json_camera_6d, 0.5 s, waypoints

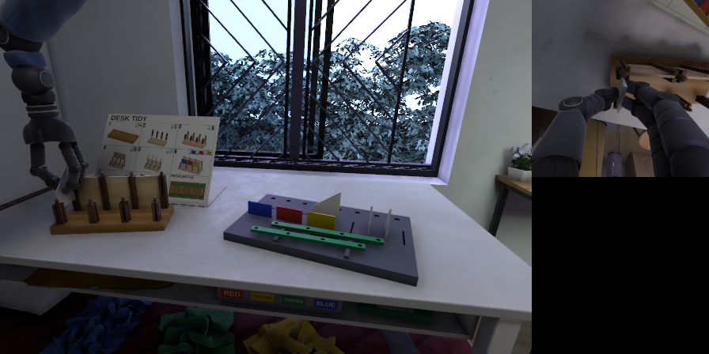R -530 21 737, 5 95 31, 99 -8 9, 0, tips 0 -13 177, 15 10 178, -15 9 178. Base. Camera 367, 1 -95 -31
{"arm": {"position": [-0.530, 0.021, 0.737], "rotation": [-0.106, -0.308, 0.945, 0.993, -0.078, 0.086], "gripper": 0.000, "thumb": [0.000, -0.013, 0.177], "index": [0.015, 0.010, 0.178], "middle": [-0.015, 0.009, 0.178]}, "base": [0.000, 0.000, 0.000]}

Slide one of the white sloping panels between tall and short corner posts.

{"arm": {"position": [-0.530, 0.056, 0.749], "rotation": [-0.106, -0.308, 0.946, 0.993, -0.078, 0.086], "gripper": 0.000, "thumb": [0.000, -0.007, 0.175], "index": [0.015, 0.006, 0.177], "middle": [-0.015, 0.005, 0.176]}, "base": [0.000, 0.000, 0.000]}
